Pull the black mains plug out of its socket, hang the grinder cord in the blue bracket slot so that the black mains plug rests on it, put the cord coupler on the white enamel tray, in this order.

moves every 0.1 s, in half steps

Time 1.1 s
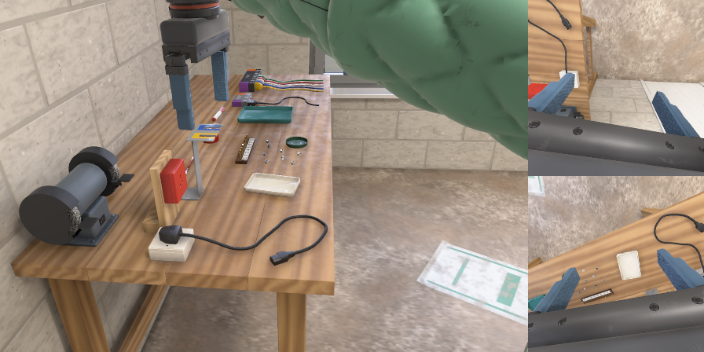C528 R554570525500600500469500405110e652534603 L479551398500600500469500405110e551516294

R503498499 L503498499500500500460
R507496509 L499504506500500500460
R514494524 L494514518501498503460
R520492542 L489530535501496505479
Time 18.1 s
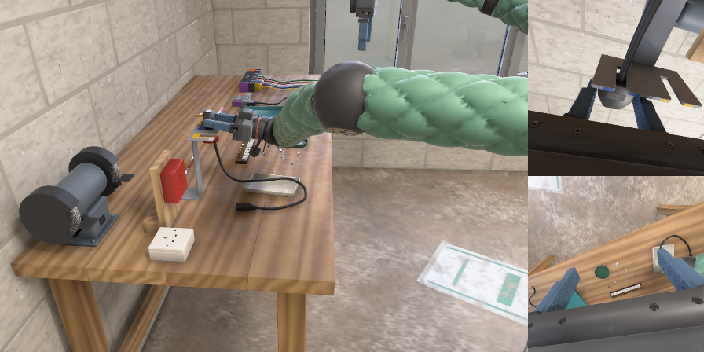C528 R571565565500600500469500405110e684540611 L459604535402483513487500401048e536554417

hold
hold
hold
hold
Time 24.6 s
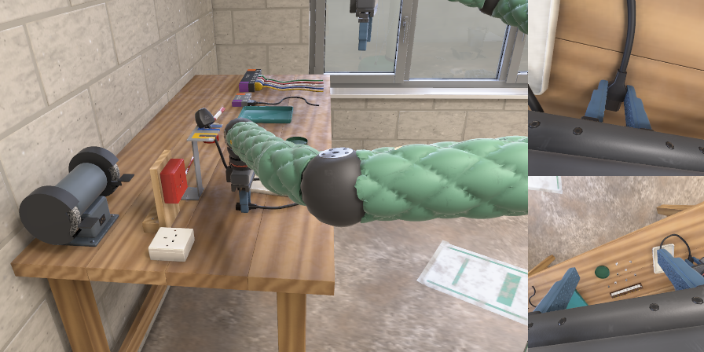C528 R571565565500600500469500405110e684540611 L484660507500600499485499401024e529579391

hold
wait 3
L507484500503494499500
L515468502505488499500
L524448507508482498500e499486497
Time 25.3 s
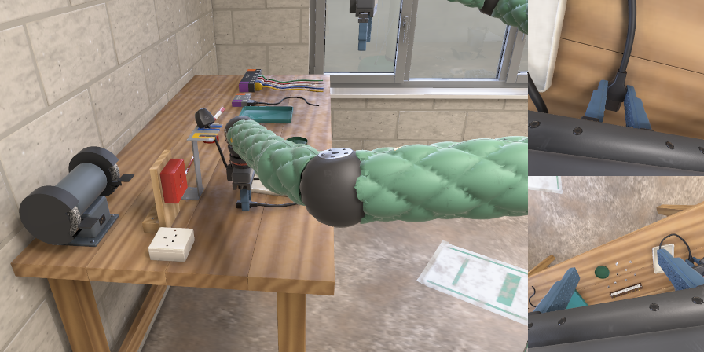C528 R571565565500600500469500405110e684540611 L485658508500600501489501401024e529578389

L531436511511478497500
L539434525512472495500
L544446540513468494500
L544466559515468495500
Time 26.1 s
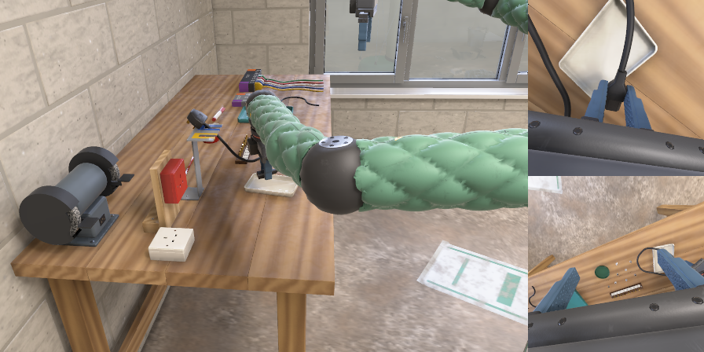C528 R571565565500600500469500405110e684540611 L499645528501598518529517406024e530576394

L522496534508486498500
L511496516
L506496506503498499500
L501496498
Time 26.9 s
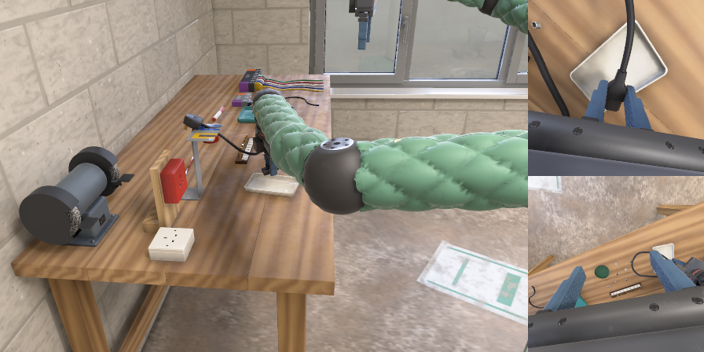C528 R570565565500600500469500405080e683540611 L502645532502597522534520408024e531578396

R441506493 L512534491498518499500
R421508493 L514542488498522499500e509526519
R403510492e404490481 L513538489498522499500
R393512493e400486476 L510526492499516502500
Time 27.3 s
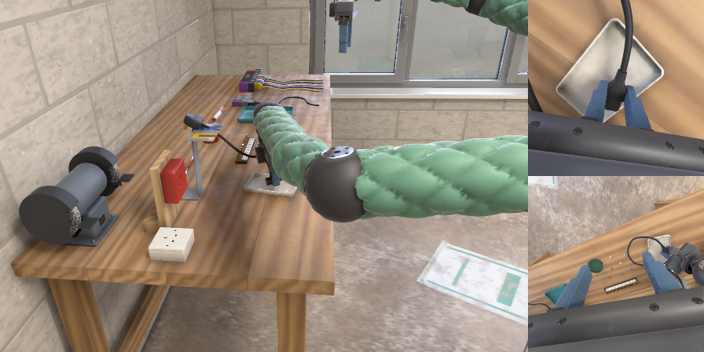C528 R554567564501600500469500405072e669538609 L504654531505598521521519404024e531582396

R388514493 L507512495500508500500
R389514491 L505500496
R388512490 L502494497500502500500
R388512493
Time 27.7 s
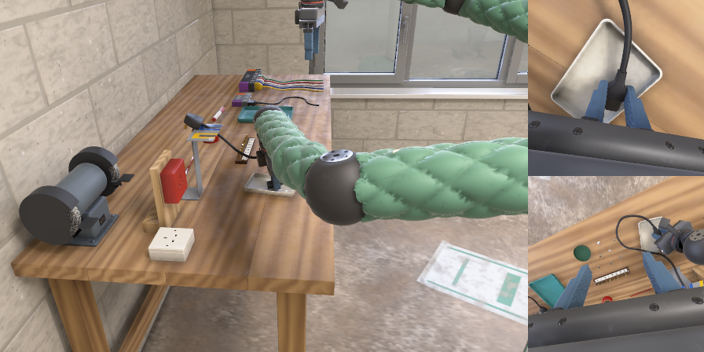C528 R531571563501600499469500405072e649536603 L505656531506598520517519403024e531582396

R387514491e388502450
R388514490e391498445
R388512485
R390514482 L504496498
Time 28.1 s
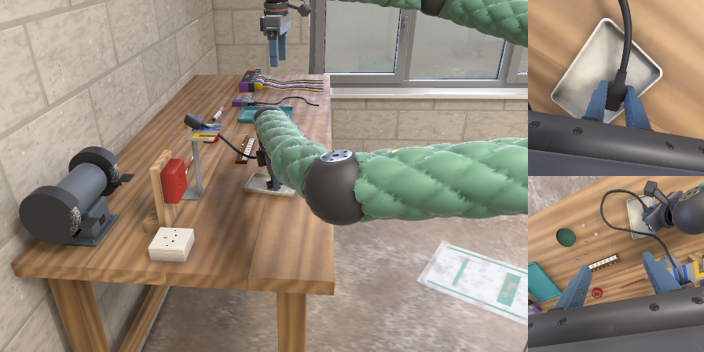C528 R507575561501600499469500405072e629535593 L505656531506598520517519403024e531582397

R391516476501494503500
R393518469502490504500
R392520462502486504500
R395522454502484504500
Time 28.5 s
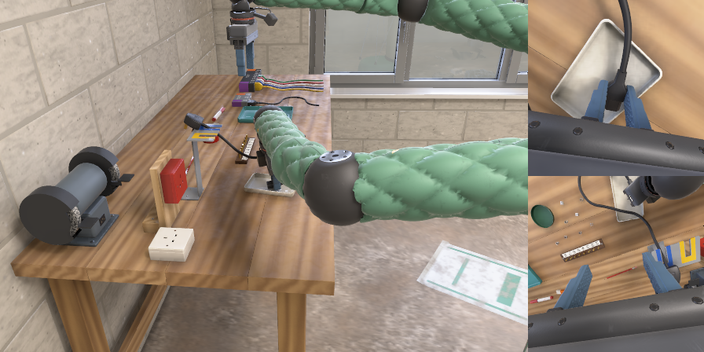C528 R484579556500600500475500403072e609537579 L505656531506598520517519403024e531582397

R398524449501482503500
R400524446501482503500
R404524446502480504500
R411530446502480504500
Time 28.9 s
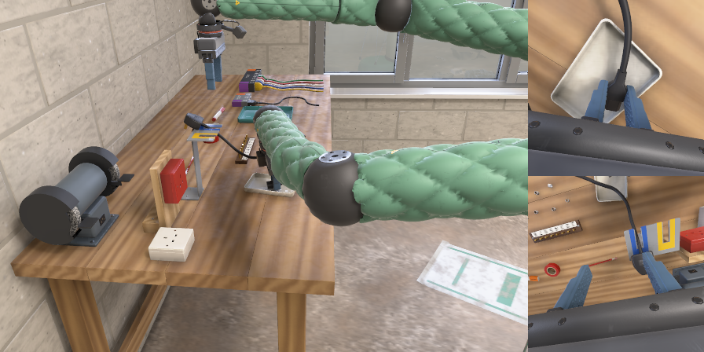C528 R463585545499600500488500401072e591540559 L505656531506598520517519403024e531582397

R433540452
R458550457
R481546470
R492532479
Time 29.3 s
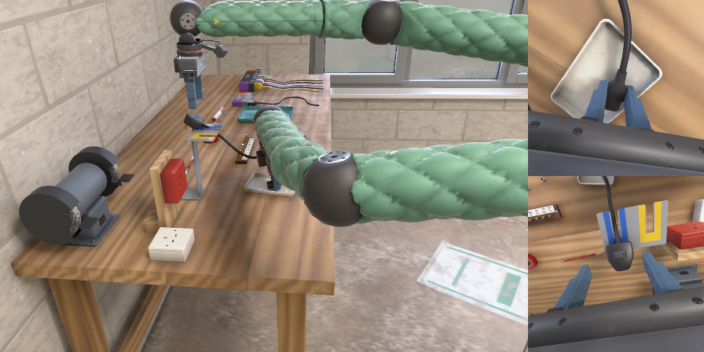C528 R452595537499600500493500400072e581545547 L505656531506598520517519403024e531582397

R497514489
hold
hold
R503496495500498500500
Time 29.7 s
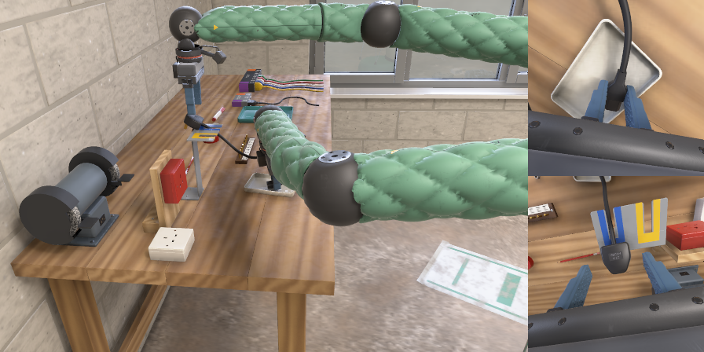C528 R451597536498600500493500400072e581546546 L505656530506598520517519403024e531582397

hold
hold
hold
R505496496 L502496497
R502504497
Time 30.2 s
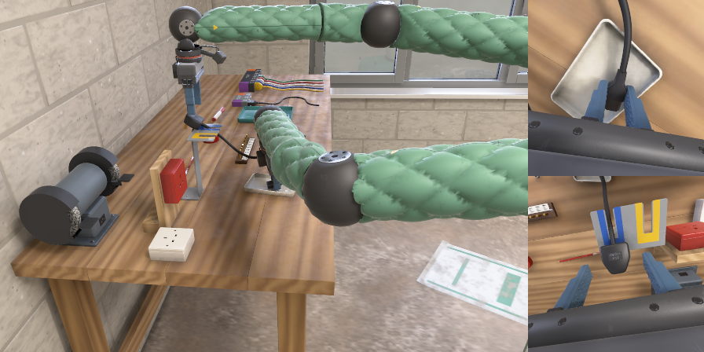C528 R451597536498600500494500400072e581546546 L505656531506598520517519403024e531582397

R499520497
R499536497 L501496498
R499544497
R498540499
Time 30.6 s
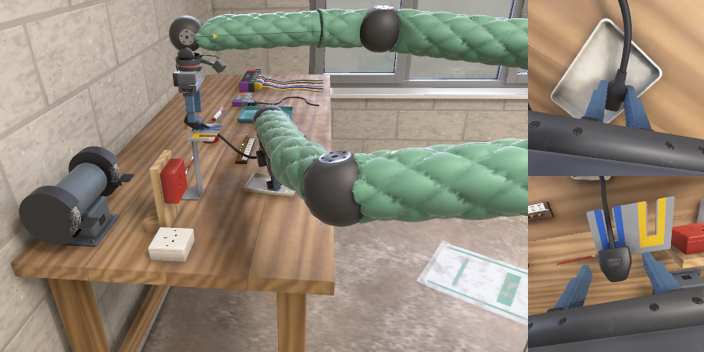C528 R451604536498600500494500400072e580549545 L505656531506598520517519403024e531582397

R501536498500502500500
R504522498
hold
R502496497
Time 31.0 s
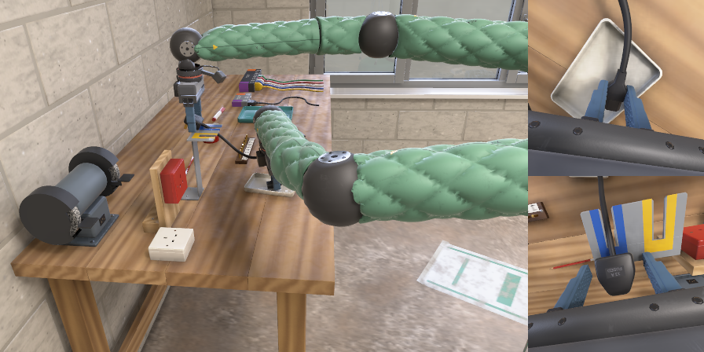C528 R450610536499600500493500400072e580552545 L505656531506598520517519403024e531582397

hold
R502496497502500501460
R504496498502500501460
R504496498500500500460
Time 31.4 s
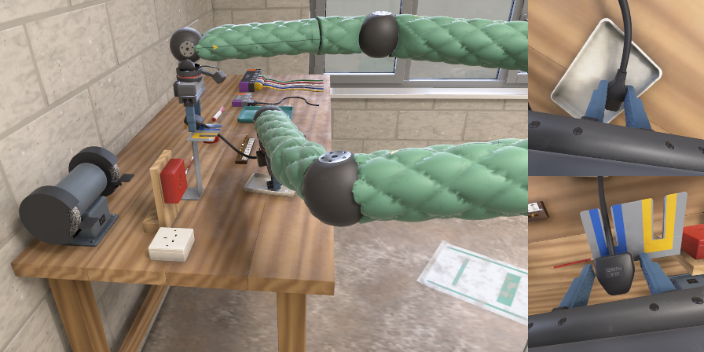C528 R450610536498600501493500400053e580552545 L505656530506598520517519403024e531582397

R504496498500500500460
R503496495500500500490
R502496497500500500490
R504496498500500500490
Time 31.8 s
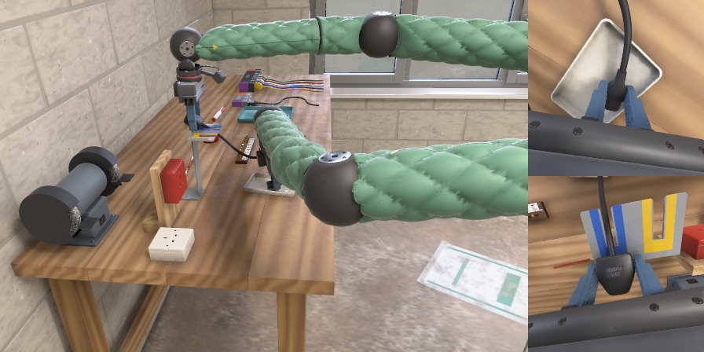C528 R450610536498600500493500400048e579552544 L505656531506598520517519403024e531582397

R504496498
hold
hold
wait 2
R502492497501500505500
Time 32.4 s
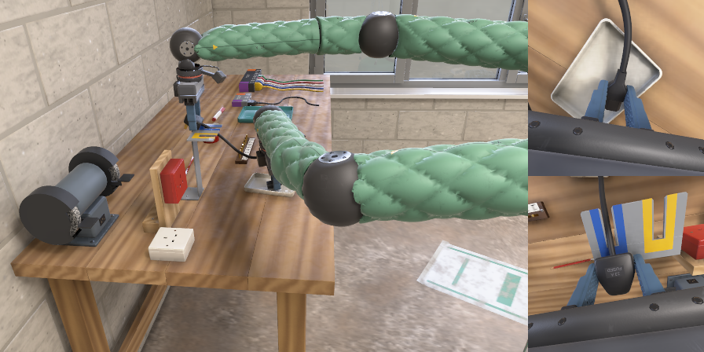C528 R450610536498600500493500400048e580552545 L505656531506598520517519403024e531582397

R502488497501500510500
R504482498502500517500
R506478497501502522500
R514482496500502523500
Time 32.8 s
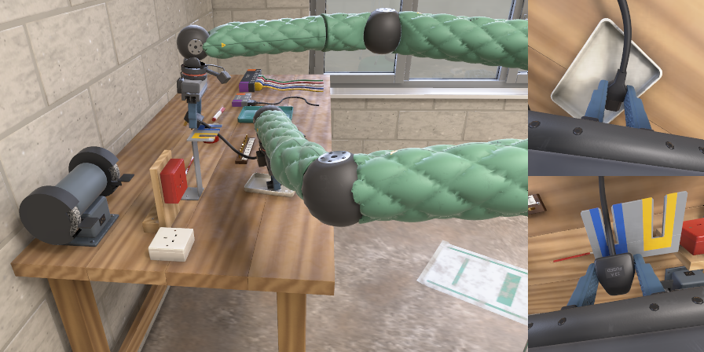C528 R450607536488599502493501400048e585551553 L505656531506598520517519403024e531582397

R519486495500502523500e531504539
R522492494501502522500e520506533
R519494495502502517500
R516498493500502512500
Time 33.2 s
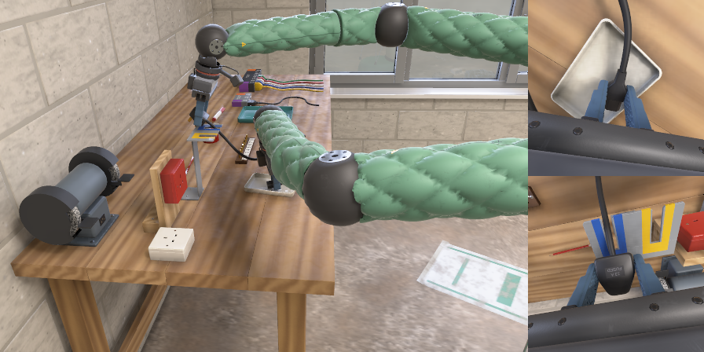C528 R454606536473596503491500400048e593549564 L505655531506598520517519403024e531582397

R516508493500500507524
R510504494
hold
R504496498
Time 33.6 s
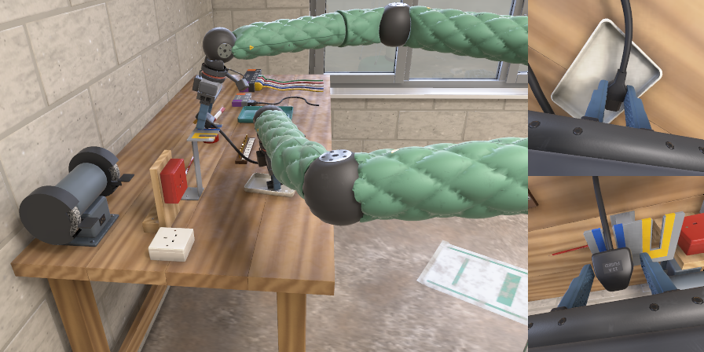C528 R456607535470595503491500400072e596550567 L505656531506598520517519403024e531582397

hold
hold
hold
hold
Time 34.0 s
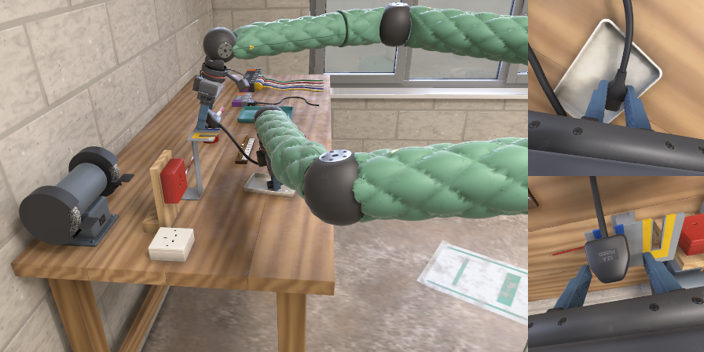C528 R456607535470595503491500400072e596550567 L505656531506598520517519403024e531582397

R502494497
R499482497500502496500
R499468497500504488500
R499452497498504480500
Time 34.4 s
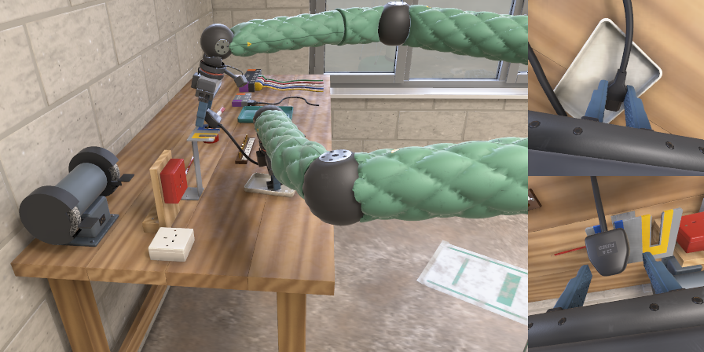C528 R456605536473596503490500401072e594549565 L505656531506598520517519403024e531582397

R500440500497504477500
R504432514498504483500
R509432524499502490500
R512442528
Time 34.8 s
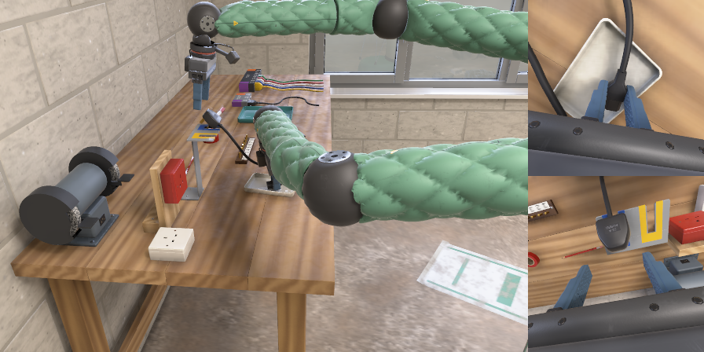C528 R456593538486599502488500401072e590543560 L505656530506598520517519403024e531582397

R508458521
R506478510 L503496499
hold
R500498496 L502496497
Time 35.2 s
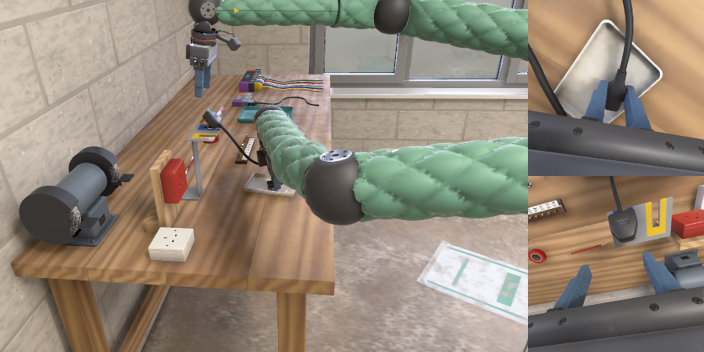C528 R457587542486599501488500401072e591541560 L505656531506598520517519403024e532582397

hold
hold
hold
R510506492499500497500
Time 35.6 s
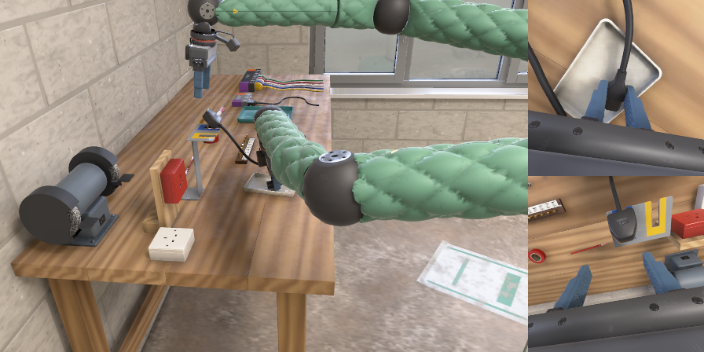C528 R456588542486599502488500401072e591541560 L505656531506598520517519403024e531582397

R517518482500500493500 L501496498
R522532474499498490500
R525540469500496488500
R526546471500496488500
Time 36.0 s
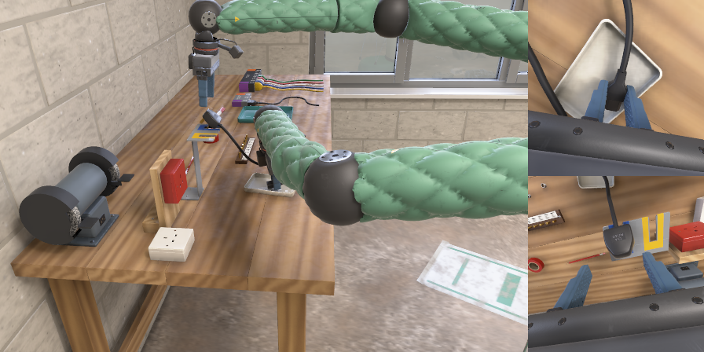C528 R460594538492600501489500401072e591543560 L505656531506598520517519403024e532582397

R523546476499496490500
R515546486
R507546492
R502538497
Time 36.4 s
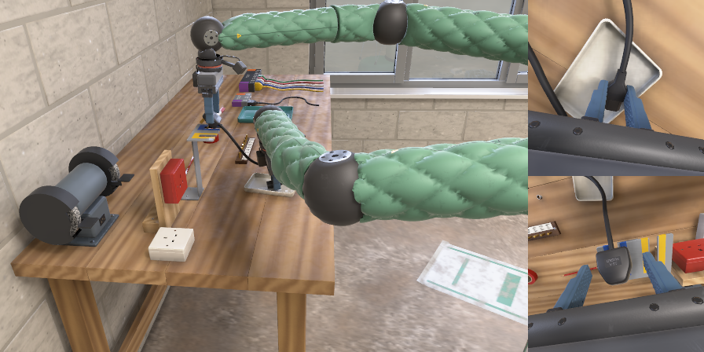C528 R463604535496600500491500400072e591548561 L505656531506598520517519403024e532582397

R502528497
R504514498
hold
R502496497
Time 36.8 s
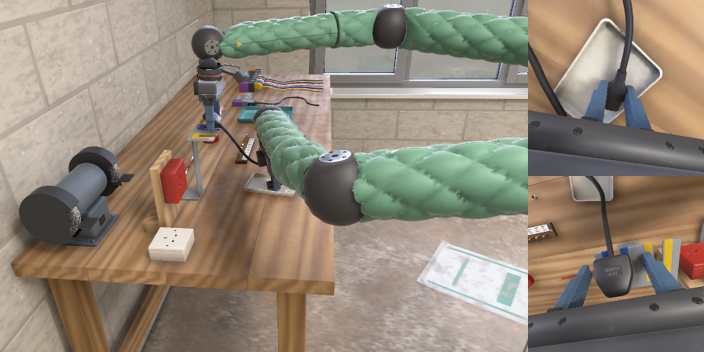C528 R463609535496600500491500400072e591550561 L505656531506598520517519403024e531582397

R502496497500500500460
R502496497500500500460
R501496498500500500460
R501496498500500500460
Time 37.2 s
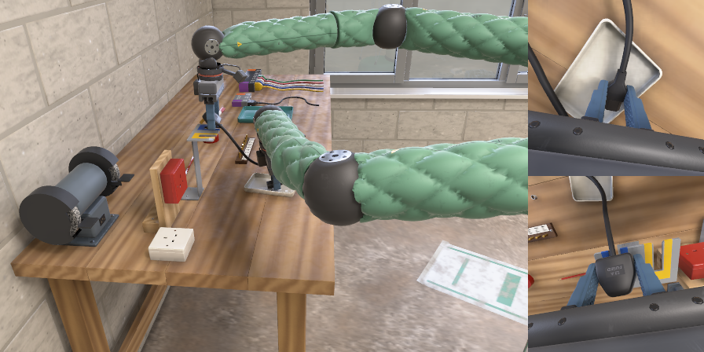C528 R463609535497600500491500400048e591550561 L505656531506598520517519403024e532582397

R502496497502500501490
R502496497502500501490
R502496497500500500490
hold
